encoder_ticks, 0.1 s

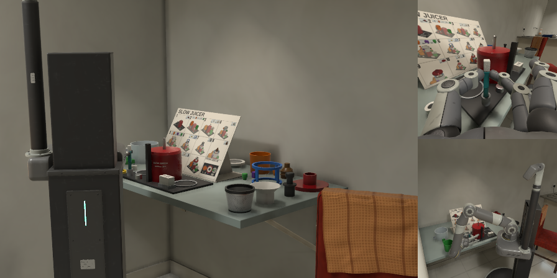R joints -12 60 12 106 -111 133 -145, 455 -80 852, -20 -98 -2, -98 20 -2, 8, tips 0 -19 175, 30 96 176, 0 13 178, -30 108 170. Torso joints 674. Base. Camera -1870 -289 1317, 98 -6 -17, -6 -100 -1
1907,2727,2186,3259,787,3561,397,8,0,-19,175,30,96,176,0,13,178,-30,108,170,674,0,0,2048

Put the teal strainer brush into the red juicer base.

1905,2750,2184,3246,789,3556,408,0,0,-9,171,30,96,176,0,-3,171,-30,108,170,674,0,0,2048
